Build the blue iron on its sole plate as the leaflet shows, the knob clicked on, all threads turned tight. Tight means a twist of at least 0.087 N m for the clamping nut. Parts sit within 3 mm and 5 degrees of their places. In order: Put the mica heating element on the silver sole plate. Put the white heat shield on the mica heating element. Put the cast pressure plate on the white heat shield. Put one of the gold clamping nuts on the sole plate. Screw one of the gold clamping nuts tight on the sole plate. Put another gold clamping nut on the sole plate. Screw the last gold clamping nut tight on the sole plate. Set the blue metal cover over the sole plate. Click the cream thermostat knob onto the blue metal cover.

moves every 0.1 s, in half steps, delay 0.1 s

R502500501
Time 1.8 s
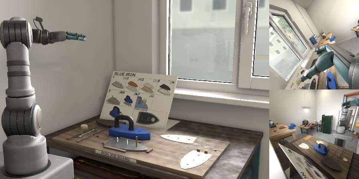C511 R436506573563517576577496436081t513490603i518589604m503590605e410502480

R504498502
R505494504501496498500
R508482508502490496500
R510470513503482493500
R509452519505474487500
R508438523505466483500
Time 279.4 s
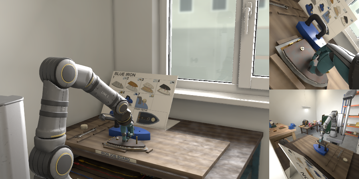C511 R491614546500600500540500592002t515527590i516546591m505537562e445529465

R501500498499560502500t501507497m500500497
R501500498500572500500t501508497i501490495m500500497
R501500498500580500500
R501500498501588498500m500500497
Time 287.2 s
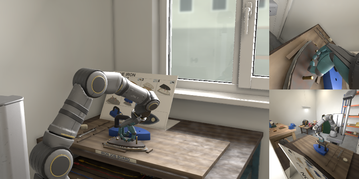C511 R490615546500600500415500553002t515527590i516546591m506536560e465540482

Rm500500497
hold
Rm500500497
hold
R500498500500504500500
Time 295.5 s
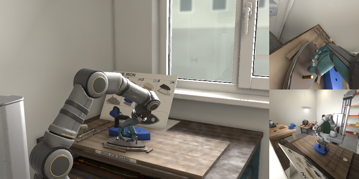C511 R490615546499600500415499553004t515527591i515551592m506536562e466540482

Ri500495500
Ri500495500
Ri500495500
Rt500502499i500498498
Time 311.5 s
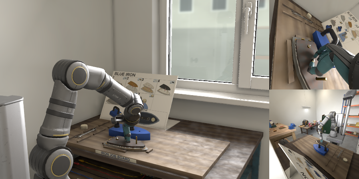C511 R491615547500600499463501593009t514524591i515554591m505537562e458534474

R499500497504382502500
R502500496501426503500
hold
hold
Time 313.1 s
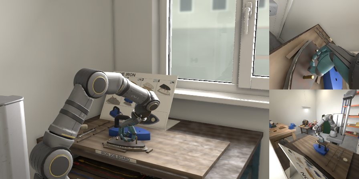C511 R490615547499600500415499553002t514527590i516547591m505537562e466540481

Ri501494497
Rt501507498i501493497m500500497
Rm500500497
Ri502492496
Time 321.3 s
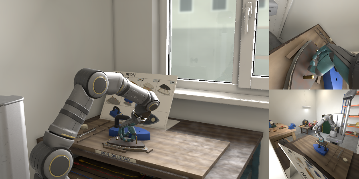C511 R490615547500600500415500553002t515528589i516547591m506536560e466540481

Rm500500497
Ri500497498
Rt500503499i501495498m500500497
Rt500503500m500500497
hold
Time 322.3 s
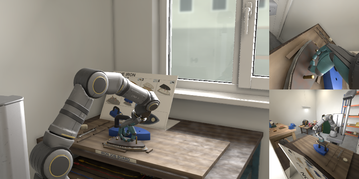C511 R490615547500600500419500559002t515528590i516547592m506537553e464538479

R504500500500642500500t500505498i501495497
R503500497500648500500t501506497i501494497
R504500495497648501500t501507497i501494497
R502500496500632500500t502508497i501493497
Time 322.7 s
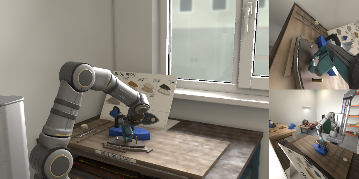C511 R491615547500600499478501597002t514527590i516546591m506538553e452531470

R502500496500610500500t502509496i501492496
R501500498503590499500
R501500498503578499500
R500500500503574499500
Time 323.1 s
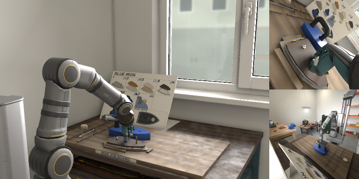C511 R491615546499600499536501593002t514528590i515547591m506538553e445529465

R500500500500572500500
R500500500500572500500
R500500500501572498500
R502500501499580497500
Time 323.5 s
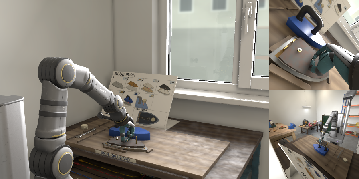C511 R491615546498600499568502573001t514528590i515547592m506538553e443529465

R502500501499602497500
R502500501497626497500
R502498501498644495500
R500498500498638495500
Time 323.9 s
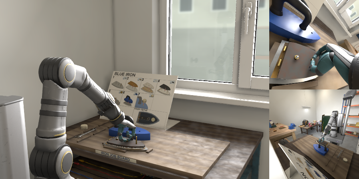C511 R491615545497600500596503529002t514528590i516547592m506538553e444530473

R500498500498600495500
hold
hold
R502500501498510499500
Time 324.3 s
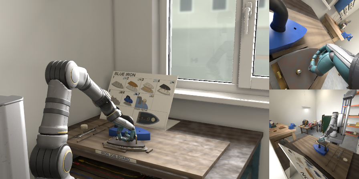C511 R491615545499600501598501478002t514528590i516546592m506538553e444533481

hold
hold
hold
Rt502505498i501494497
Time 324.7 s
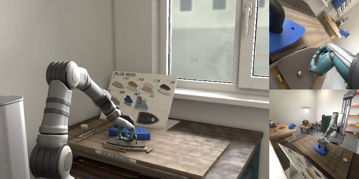C511 R491615545499600500597501475002t514528590i516546592m506538553e444534482

Rt500501499i500499499
R504500502t500499500i500501500
Rt500498500i500502500
Rt500498500i500503500
Rt500497500
Rt500495501i499506500m500499502
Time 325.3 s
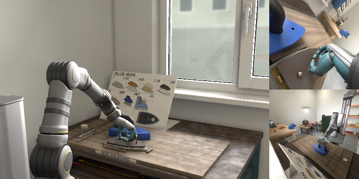C511 R491615545499600500597501475006t513525590i515549592m506538553e444534482

Rt501496501m500499505
Rt501500501
Rt501502500m500500505
Rm500500505
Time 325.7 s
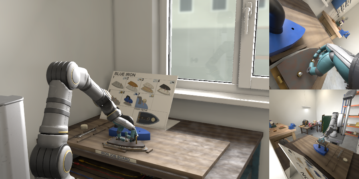C511 R491615545499600500597501475010t514523591i515554592m506537558e444534482

hold
hold
Rm500500501
R500500500500486500500
R502500501500446500500
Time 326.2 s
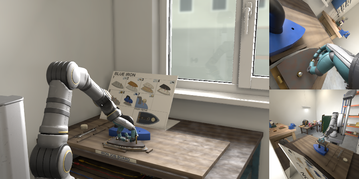C511 R491615545499600500597501475009t514524590i515554592m506537562e444534482

R504500502500404500500
R504498502502370501500
R501498503502362501500
R499498502503376499500
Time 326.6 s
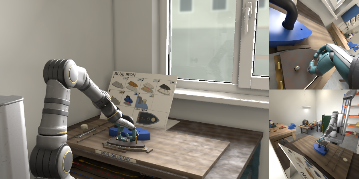C511 R491615546499600499598502522009t514524590i515554592m506537562e444530471

R499500502503396499500
R501498503503414499500
R503498503503422499500
R504498502501426498500
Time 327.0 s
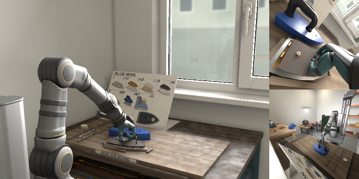C511 R491615546498600499571502570009t514524590i515554591m506537562e444529465

R504498502501428498500
R503498503501430498500
R502498505503428499500
R500498504503414499500
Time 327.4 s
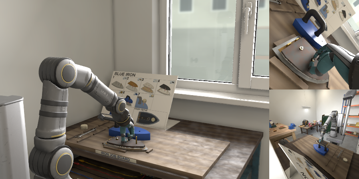C511 R491615546499600498541502591009t514524590i515554592m506537562e446529466

R498498506504388500500
R498498506504366502500
R497498507506352502500
R498498504506346502500
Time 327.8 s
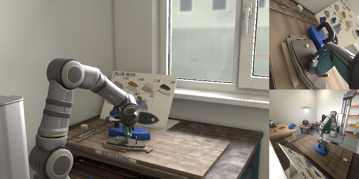C511 R491615546500600498486502599009t514524590i515554592m506537562e454532471

R497498501504346502500
R499500497504374502500
R502500496501418503500
hold
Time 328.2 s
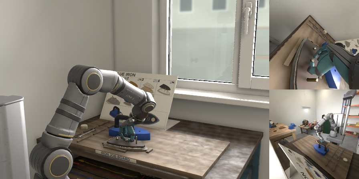C511 R490615547500600500422500563009t514524590i515554592m506537562e465539480

R501500498
R500500500500494500500
hold
hold
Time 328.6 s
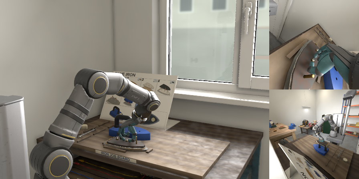C511 R490615547499600500415499553009t514524590i515554592m506537562e466540481

R500498500i500499500
Rt500505500i500495500
Ri501495500
Ri501495500
R500500500i501495500
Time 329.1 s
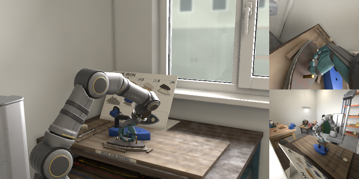C511 R490615547499600500415500553003t514528590i515550592m506537562e466540481

Rt500497500i500495500
Rt500499499i500498499
Rt501503498i501496497m500500499
Rt501507496i501494495m500500497
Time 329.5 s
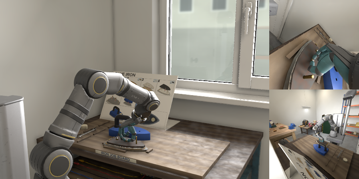C511 R490615547499600500415500553003t514527590i515547592m506537562e466540481

Rt501503499i501497498
Rt501504499i501495498m500500497
Rm500500497
Rt500504499
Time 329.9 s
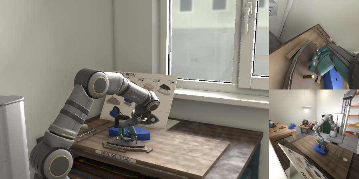C511 R490615547499600500415500553001t515528590i516547592m506537558e466540481

Ri501494497m500500497
Rt500506498i501493496
R502500501500528500500i502492495m500500498
R502500501500572500500t501507497m500500498
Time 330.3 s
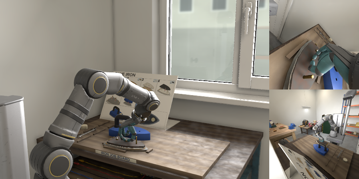C511 R490615547500600500416500555001t515528590i516547592m506537555e466540481

R503500499500614500500
R503500499500638500500i500491495m500501498
R503500497500648500500t501509496
R503500497498650499500
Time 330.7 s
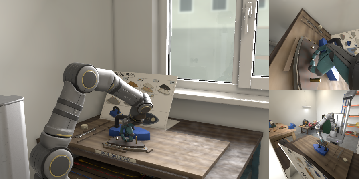C511 R491615547500600500464500593002t514528590i518546592m506538553e456533473

R503502497500638500500
R502500496500616500500t502509496
R501500498503594499500
R502498501503580499500
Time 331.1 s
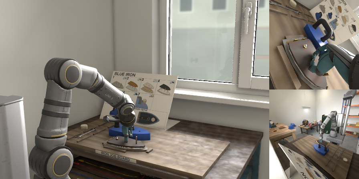C511 R491615546499600498529502596001t514529590i518546592m506538552e447529466

R502498501503572499500
R500498500503570499500
R500498500503572499500
R502498501503574499500
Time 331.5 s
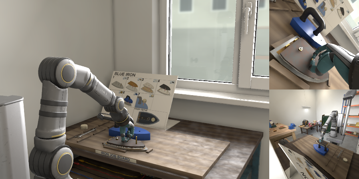C511 R491615546499600499562502579001t514529590i518546592m506538552e444529465

R502498501501578498500
R504498502501596498500
R503498499499620497500
R503498499500640496500
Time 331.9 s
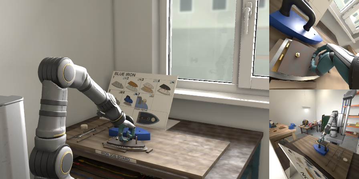C511 R491615546498600499590502543001t514529590i518546592m506538552e443530469

R503498499500646496500
R500498500500614496500
hold
hold
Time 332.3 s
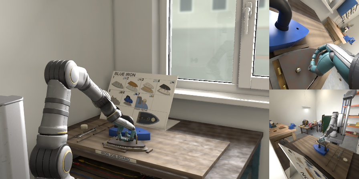C511 R491615545500600500598501481001t514528590i518546592m506538552e444533480

Rt504509496
hold
hold
Rt502507497i499493495
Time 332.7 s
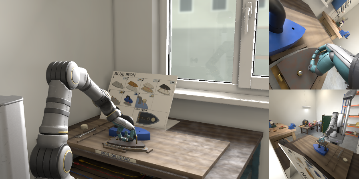C511 R491615545500600500597500476001t515528590i518546592m506538552e444534481

R502500501t501503499i500497498
Rt500499500i501500500
Rt500498500i502501500
Rt500498500i501502500
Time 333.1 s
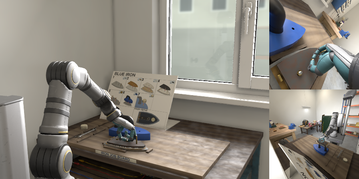C511 R491615545500600500597500476003t515527590i518547592m506538552e444534482

Rt499497500i500502500
R502500501500502500500t499494501i500506499m500500501
Rt500496500i499506499m500499504
Rt500500501i498505500m500498506
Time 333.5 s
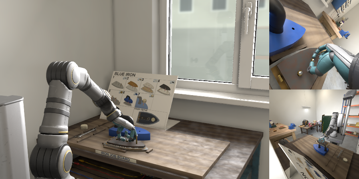C511 R491615546500600500597500476010t514522590i518552591m506538554e444534482

Rt500502500i498502500m500499506
Rt500502500i498501500m499500505
Rm499500504
Ri499500500
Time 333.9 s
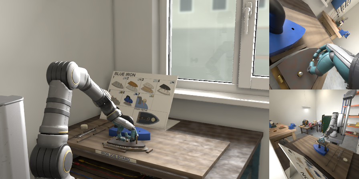C511 R491615546500600500597500475009t514524590i515554592m505536561e444534482

hold
R501500498500494500500
R502500501500460500500
R502500501500416500500
R503500503500378500500
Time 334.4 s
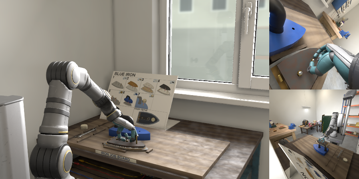C511 R491615546500600500599500484008t514524590i515554592m505536562e444533479

R502500501500360500500
R499500502500370500500
R499498502502390501500
R499498502502408501500
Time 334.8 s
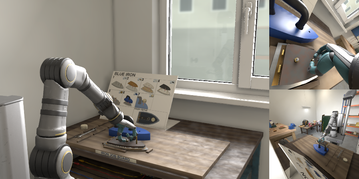C511 R491615546499600499587502549008t514524590i515554591m505536562e443529467

R501498503503420499500
R504498502503426499500
R506498502502428496500
R505500504501428498500
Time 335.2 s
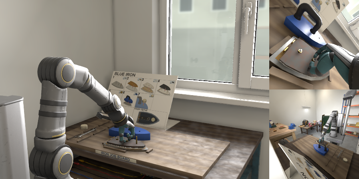C511 R491615546498600499559502581008t514524590i515554591m505536562e444529465

R503500503501428498500i499500501
R500498504502418501500
R498498506504396502500
R497498507504372502500
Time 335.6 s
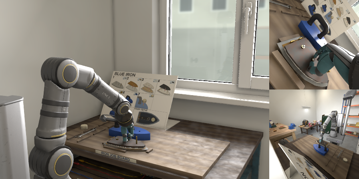C511 R491615546499600498524502597008t514525590i515554592m505536562e448530467

R495498507506356502500
R496500505506346502500
R497500503504344502500
R498500499504360502500
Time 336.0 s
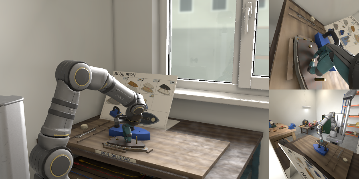C511 R490615547500600499453501588008t514525590i514554592m505536562e460535475

R501500498502404501500i500500499
hold
hold
R501500498500492500500
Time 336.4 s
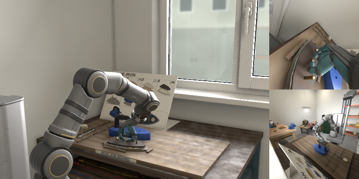C511 R490615547500600500416500554008t514525590i515554592m505536562e466540481

hold
hold
hold
R500498500t500504500i500496500
Ri500495500
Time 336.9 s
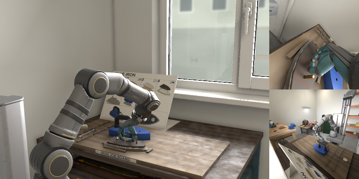C511 R490615547500600500415500552008t514525590i515554591m505536562e466540481

Rt500504500
Rt500498500i501495500
Rt500497500i500495500
Ri500495500
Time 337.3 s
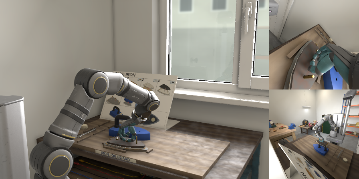C511 R490615547500600500415500552004t514526591i515549592m505536562e466540481

Rt500501499i500498499
Rt501508496i502493495m500500499
Rt502515493i503488491m500500497
Rt502512494
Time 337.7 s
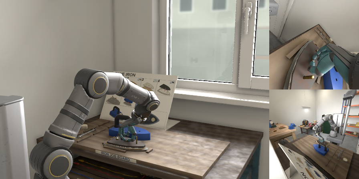C511 R490615547500600500415500552002t515527589i516547591m505536561e466540481

Rt501512495i502488493m500500497
Rm500500497
hold
Ri503487492m501500497
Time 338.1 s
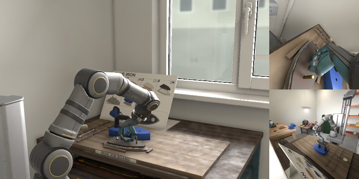C511 R490615547500600500415500552001t515528590i515547592m505536557e466540481

Rt501513494i503486491
Rt501514492i503485489m500500498
R502502501500516500500t502516491i504484488m500501498
R502502501500556500500
R502502501500598500500
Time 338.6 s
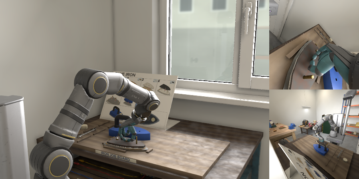C511 R490615547500600500417500555001t515528590i516547592m506537554e465539480

R503500499500628500500m500501499
R503502499499642502500
R503502497499648502500
R502502496499642502500
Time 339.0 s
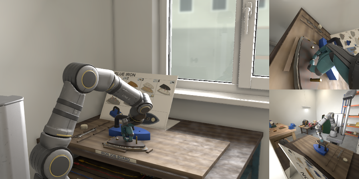C511 R491615547500600500465500594002t516528590i515546592m506538553e454532471

R502502496500622500500
R502502496500600500500
R501502498501584498500
R499502497501576498500
